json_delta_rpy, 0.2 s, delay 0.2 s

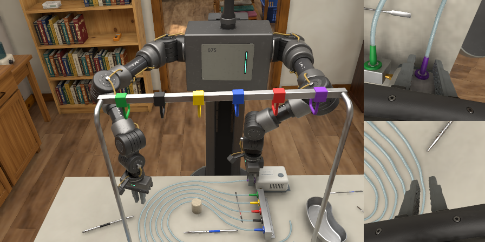R 578 -310 58, 0 0 -100, -23 -97 0, 17. L 428 120 37, 1 0 -100, -100 -6 -1, 30. Base. Camera 1372 11 1013, -80 -13 -58, -12 99 -7

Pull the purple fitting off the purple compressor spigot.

{"left": {"grip": 0.00}}
